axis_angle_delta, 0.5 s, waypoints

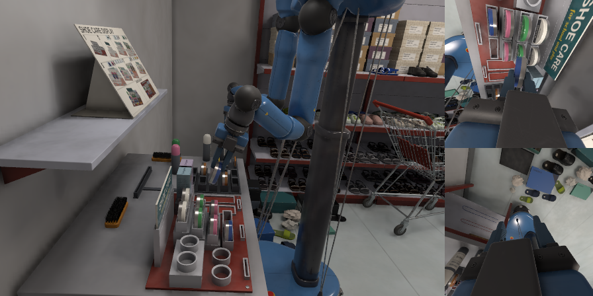R 295 -484 927, 1 0 -100, -79 -62 -1, 59. L 369 406 1057, 32 -10 -94, 95 -3 32, 21. Base. Camera 381 1239 1421, -2 -94 -35, -100 0 5

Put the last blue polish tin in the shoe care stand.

right position: 0.0 0.0 0.0
left position: -3.9 -0.3 -9.9; rotation: -0.40 0.92 0.03 18.1; gripper: 1.2
base: 0.0 0.0 0.0
